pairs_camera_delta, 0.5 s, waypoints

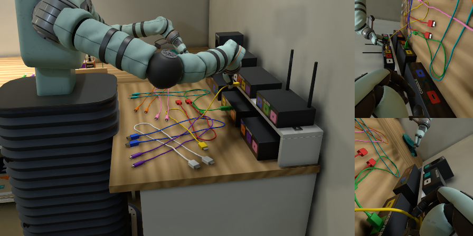R 188 -108 1180, 23 78 57, -1 -59 81, 0, tips 14 32 90, 16 45 91, 5 38 53. L 58 -265 1524, 60 62 50, -31 -39 86, 7, tips 14 -25 90, 15 -54 91, 5 -36 63. Base. Camera 531, -2 -90 -43

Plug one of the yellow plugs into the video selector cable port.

R: position x=+2 y=+4 z=+0 rotation rx=+0.3 ry=+1.1 rz=+4.0 grip=+1 thumb thumb_x=+0 thumb_y=+5 thumb_z=-2 index index_x=+1 index_y=-6 index_z=-4 middle middle_x=+0 middle_y=+0 middle_z=+0 | L: position x=+0 y=+0 z=+0 grip=+1 index index_x=+0 index_y=+0 index_z=+0 middle middle_x=+0 middle_y=+0 middle_z=+0
